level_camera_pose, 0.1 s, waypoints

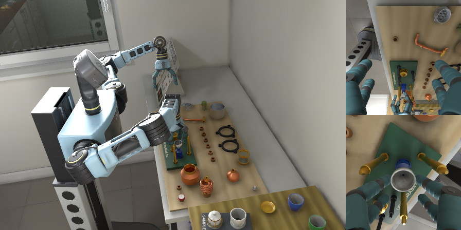R -65 1000 1222, -2 100 0, -78 -1 -63, 34, tips 19 -25 131, 19 25 132, -19 33 131, -19 -33 131. L -111 889 1575, 5 94 -34, 99 0 14, 99, tips 19 58 131, 19 -58 132, -19 -58 131, -19 58 131. Base. Camera 1110, -4 57 82, 100 8 0
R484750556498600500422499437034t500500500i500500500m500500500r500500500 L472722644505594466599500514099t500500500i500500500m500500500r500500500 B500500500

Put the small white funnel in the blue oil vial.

R484752555498600500422499437020t500503500i500495499 L472722644505594467599499514099
